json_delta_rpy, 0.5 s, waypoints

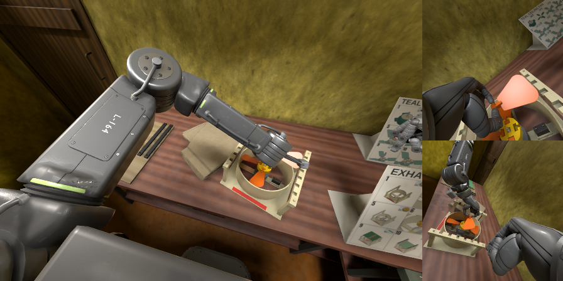R 439 -349 1143, -3 12 -99, 67 74 7, 0, tips 18 37 68, 14 40 105, 5 37 63, -9 34 55, -19 32 50. L 490 -133 984, 14 -19 -97, -97 19 -17, 5, tips 15 -26 90, 15 -49 91, 5 -38 53, -8 -35 48, -18 -35 43. Base. Head 14 49. Camera 129 16 1413, 64 16 -75, 24 -97 0

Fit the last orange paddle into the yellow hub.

{"right": {"position": {"x": 0.3, "y": 1.1, "z": 0.2}, "rotation": {"roll": -0.1, "pitch": 0.0, "yaw": 0.0}, "thumb": {"thumb_x": 0.0, "thumb_y": 0.2, "thumb_z": 0.8}, "index": {"index_x": -0.1, "index_y": 0.0, "index_z": 0.3}, "middle": {"middle_x": 0.1, "middle_y": 0.1, "middle_z": 0.4}, "ring": {"ring_x": 0.2, "ring_y": -0.1, "ring_z": 0.7}, "little": {"little_x": -0.3, "little_y": 0.0, "little_z": 0.6}}, "left": {"position": {"x": 1.9, "y": -2.6, "z": -78.6}, "rotation": {"roll": -1.4, "pitch": -2.5, "yaw": -7.1}, "grip": 0.00, "thumb": {"thumb_x": 0.7, "thumb_y": -7.7, "thumb_z": -3.3}, "index": {"index_x": 1.2, "index_y": 7.0, "index_z": -3.6}, "middle": {"middle_x": 0.0, "middle_y": 0.0, "middle_z": -0.1}, "ring": {"ring_x": -0.1, "ring_y": 0.7, "ring_z": -0.3}, "little": {"little_x": 0.2, "little_y": 0.0, "little_z": 0.0}}}
